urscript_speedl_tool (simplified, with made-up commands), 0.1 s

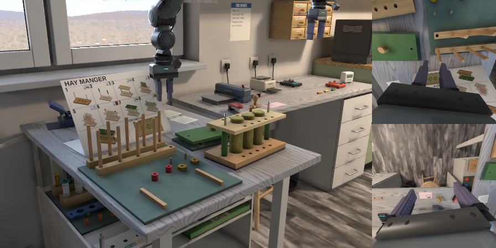R 604 101 1667, 0 100 0, -71 0 -71, 94. L -81 293 1254, 0 100 0, -92 0 -40, 30. Base. Camera 1253, 0 30 95, 100 0 0

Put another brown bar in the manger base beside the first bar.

right: speedl(in_tool([0.000, 0.000, 0.000, 0.00, 0.00, 0.00]), a=5)
right: rq_move(0)
left: speedl(in_tool([-0.017, 0.067, 0.046, 0.00, 0.00, 0.00]), a=5)
left: rq_move(174)
set_base([0.000, 0.000, 0.00])
